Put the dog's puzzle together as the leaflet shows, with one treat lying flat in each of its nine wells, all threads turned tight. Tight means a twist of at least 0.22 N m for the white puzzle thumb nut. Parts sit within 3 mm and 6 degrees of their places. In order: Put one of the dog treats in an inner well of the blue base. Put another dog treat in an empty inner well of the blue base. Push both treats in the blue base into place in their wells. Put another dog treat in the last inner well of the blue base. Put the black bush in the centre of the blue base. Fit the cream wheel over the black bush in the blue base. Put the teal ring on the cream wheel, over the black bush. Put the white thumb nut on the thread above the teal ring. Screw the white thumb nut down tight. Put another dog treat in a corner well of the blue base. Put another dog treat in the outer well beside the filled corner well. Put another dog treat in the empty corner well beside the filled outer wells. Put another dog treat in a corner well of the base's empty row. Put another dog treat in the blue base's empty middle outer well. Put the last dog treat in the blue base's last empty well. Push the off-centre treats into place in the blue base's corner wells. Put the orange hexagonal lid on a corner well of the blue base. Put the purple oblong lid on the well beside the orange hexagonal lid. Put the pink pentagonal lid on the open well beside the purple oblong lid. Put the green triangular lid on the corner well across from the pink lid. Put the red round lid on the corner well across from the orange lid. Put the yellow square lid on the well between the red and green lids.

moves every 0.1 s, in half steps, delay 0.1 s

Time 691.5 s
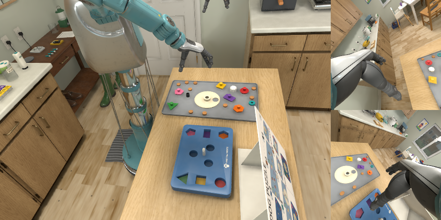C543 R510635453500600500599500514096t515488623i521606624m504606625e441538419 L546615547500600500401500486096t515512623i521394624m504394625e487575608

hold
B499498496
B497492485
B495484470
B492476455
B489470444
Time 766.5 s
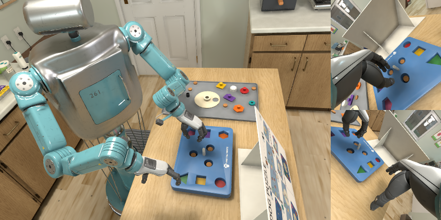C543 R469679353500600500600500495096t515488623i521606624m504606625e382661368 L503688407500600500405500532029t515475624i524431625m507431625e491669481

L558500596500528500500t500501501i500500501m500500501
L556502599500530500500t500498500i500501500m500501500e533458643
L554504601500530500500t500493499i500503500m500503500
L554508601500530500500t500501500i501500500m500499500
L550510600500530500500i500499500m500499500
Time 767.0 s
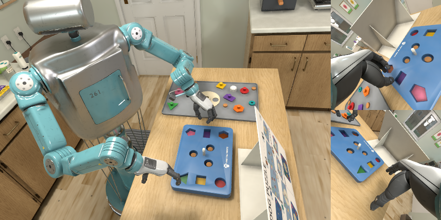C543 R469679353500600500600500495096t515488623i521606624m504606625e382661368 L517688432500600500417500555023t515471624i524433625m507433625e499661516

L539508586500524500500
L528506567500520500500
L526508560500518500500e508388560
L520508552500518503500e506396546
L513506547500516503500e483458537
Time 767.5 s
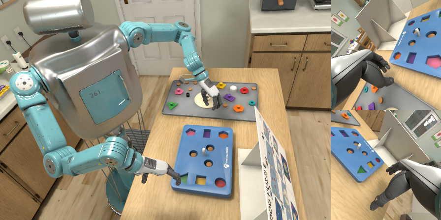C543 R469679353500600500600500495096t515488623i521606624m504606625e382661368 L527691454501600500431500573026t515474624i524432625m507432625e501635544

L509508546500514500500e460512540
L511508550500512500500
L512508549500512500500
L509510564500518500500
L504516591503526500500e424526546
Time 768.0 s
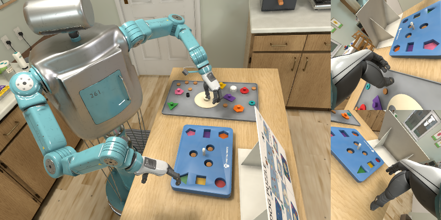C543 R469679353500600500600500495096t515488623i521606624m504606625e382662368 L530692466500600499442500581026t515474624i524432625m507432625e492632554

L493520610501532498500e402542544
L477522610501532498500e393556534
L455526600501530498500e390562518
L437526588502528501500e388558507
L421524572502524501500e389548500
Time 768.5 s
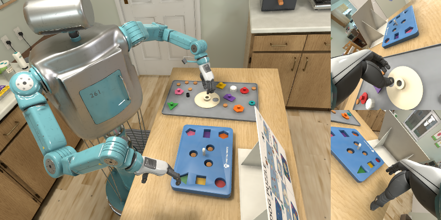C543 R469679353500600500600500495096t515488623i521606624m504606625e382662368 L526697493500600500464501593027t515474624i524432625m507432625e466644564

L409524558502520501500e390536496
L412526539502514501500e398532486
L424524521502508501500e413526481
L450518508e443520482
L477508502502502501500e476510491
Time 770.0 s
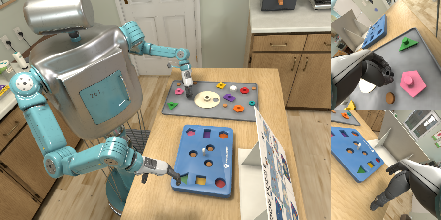C543 R469679353500600500600500495096t515488623i521606624m504606625e382662368 L502714506500600500479500598016t515469624i524438626m507439625e435658558

Lt500496499i500502499m500501499
Lt501488497i499505499m499503498
L500498500t502481494i499508498m499505497
L500488497t501487496i499506498
L502474494t501487496i498508497m500507497
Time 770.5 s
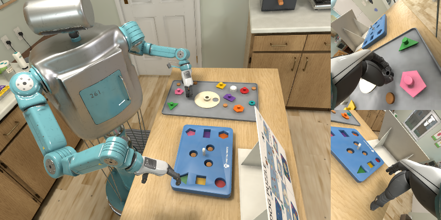C543 R469679353500600500600500495096t515488623i521606624m504606625e382662368 L502714506500600500479500598012t515467624i524440626m506440625e435658558

L510468478i498509497
L521466455
L530466432t501486496
L533468416500498500500
L533472408t501485495i498509497
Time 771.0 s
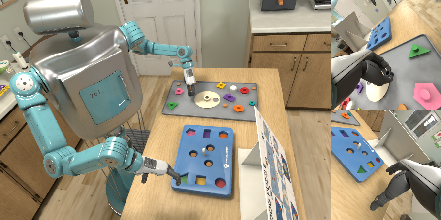C543 R469679353500600500600500495096t515488623i521606624m504606625e382662368 L506706497500600500479500598011t515467624i524440625m506441625e443659558

L531474404498498499500e580528462
L527476401498496499500t501484495i498510497m500507497e579528453
L524478398t502482494i498511497m500508497e581524448
L521480398i498511496e579522441
L518480399500498500500
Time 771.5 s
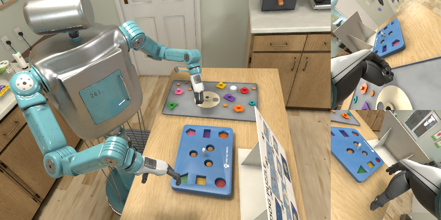C543 R469679353500600500600500495096t515488623i521606624m504606625e382661368 L513699471500600500477500597011t515467624i524440626m507441625e465666548

L515482396
L511484395498498499500
L505486396497496500500
L498486395e534522404
L495486395498498499500e526520398
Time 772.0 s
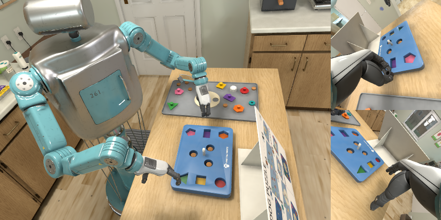C543 R469679353500600500600500495096t515488623i521606624m504606625e382661368 L517695444500600501474499597011t515467624i524441625m507441625e483670528

L493488394498498499500
L489492393
L485494395498498499500
L481498402
L481502410498498499500
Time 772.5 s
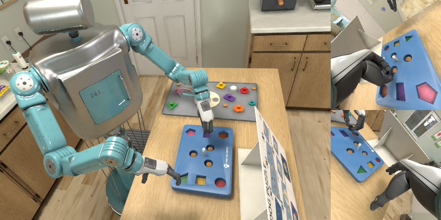C543 R469679353500600500600500495096t515488623i521606624m504606625e382661368 L515692416500600500472499596011t515467624i524441625m507441625e489673501

L483512429
L486520450
L493516477
L498506493
hold
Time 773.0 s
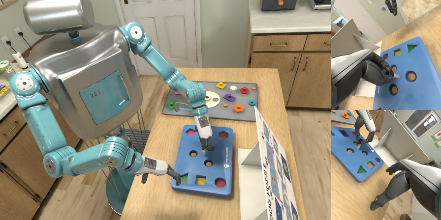C543 R469679353500600500600500495096t515488623i521606624m504606625e382661368 L511695399500600500472500596011t515467624i524441625m507441625e487673486

hold
L500504497499498502500
L500506497497498503500
L500506497497500503500
hold
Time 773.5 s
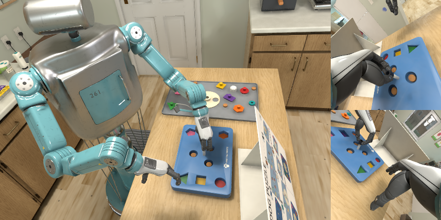C543 R469679353500600500600500495096t515488623i521606624m504606625e382661368 L511696399499600499471501596011t515467624i524441625m507441625e487674486

L500500500
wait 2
L500506500
L500510500
L500508500
hold
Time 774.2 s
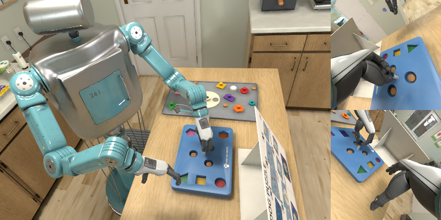C543 R469679353500600500600500495096t515488623i521606624m504606625e382661368 L511697398499600499471501596011t515467624i524441625m507441625e486674487

hold
hold
L500516500
L500532500
L500540500
L499538502
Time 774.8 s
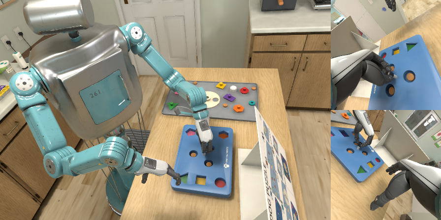C543 R469679353500600500600500495096t515488623i521606624m504606625e382661368 L511701398499600499471501596011t515467624i524441625m507441625e485675487

L500528500
L500516500
hold
hold
L500500500
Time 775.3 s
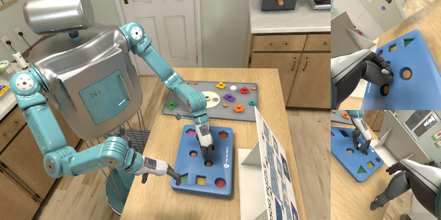C543 R469679353500600500600500495096t515488623i521606624m504606625e382661368 L511707399499600499471501596011t515467624i524441625m507441625e484676489

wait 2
Lt501491497i499506498m499504498
Lt500501500i500501500m500501500
Li500499500m500499500
Lt500501500i500498500m501498500
Lt500501500i500497500m500497500
Lt500502500i500497500m500497500
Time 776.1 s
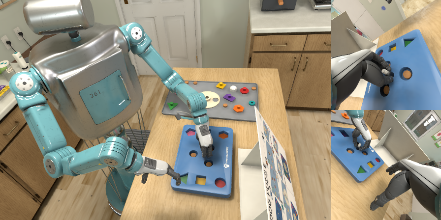C543 R469679353500600500600500495096t515488623i521606624m504606625e382661368 L511707398499600498471501596015t515469624i524439626m507439625e484676489

Lt500509500i500491500m500490500
Lt500513500i500487500m500486500
Li500488500
hold
Lm500497500
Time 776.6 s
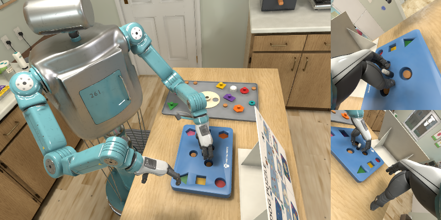C543 R469679353500600500600500495096t515488623i521606624m504606625e382661368 L511707399499600499471501596041t515481624i524425626m507425625e484676489

hold
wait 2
L500488500
L500468500
L502448504
L503434513
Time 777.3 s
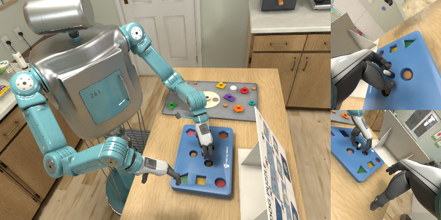C543 R469679353500600500600500495096t515488623i521606624m504606625e382661368 L511704399499600499471501596045t515483624i524423626m507423625e484676488

L505438538
L513460573502498501500
L517482596502496501500
L518494605e496502590
L517500606501498498500e490498595
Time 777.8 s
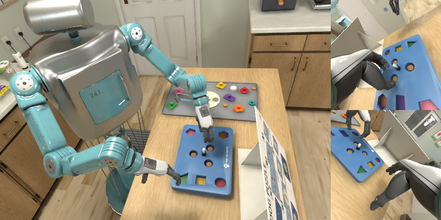C543 R469679353500600500600500495096t515488623i521606624m504606625e382661368 L514692412499600499470501595045t515483624i524423626m507423625e488674498

L519502606e486492597
L519504606502496501500
L518508605502496501500
L518510605
L518510605503498500500
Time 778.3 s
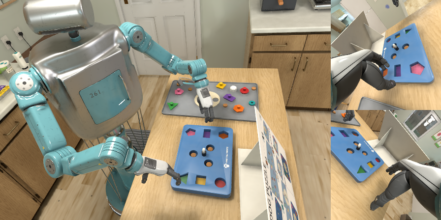C543 R469679353500600500600500495096t515488623i521606624m504606625e382661368 L518692441499600499467501594045t515483624i524423626m507423625e484671524

L518512605503496500500
L519514603e450484565
L519516603500498500500
L519518603500498500500
L518520602503496500500
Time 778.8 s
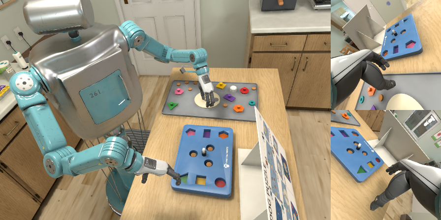C543 R469679353500600500600500495096t515488623i521606624m504606625e382661368 L523695468500600499465501594045t515483624i524423626m507423625e471666544

L517524599
L514530584
L512536564501498498500
L506532541
L503516518
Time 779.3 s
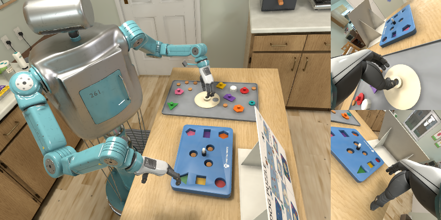C543 R469679353500600500600500495096t515488623i521606624m504606625e382661368 L527703492500600499463501593045t515483624i524423626m507423625e460663552

hold
hold
hold
L498526499t500497500i500504500m500503500
L500550497t500494500i500506500m500505500
